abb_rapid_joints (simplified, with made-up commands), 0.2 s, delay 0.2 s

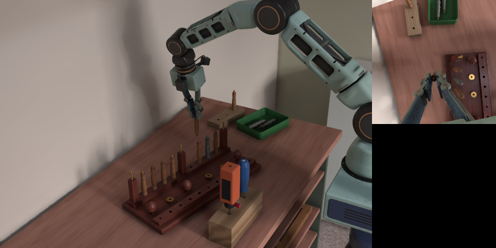R joints 1 46 -6 73 -11 61 93, 629 -122 166, -2 -24 -97, -100 6 0, 13. Torso joints 429. Base. Camera -139 1143 938, 47 -74 -48, -85 -52 -4
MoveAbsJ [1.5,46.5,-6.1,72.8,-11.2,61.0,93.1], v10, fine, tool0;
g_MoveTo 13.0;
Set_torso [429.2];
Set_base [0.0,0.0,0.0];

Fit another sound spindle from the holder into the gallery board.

MoveAbsJ [-8.2,46.8,-7.8,71.8,-8.5,66.1,108.7], v300, fine, tool0;
g_MoveTo 6.7;
Set_base [-0.1,-0.1,0.0];
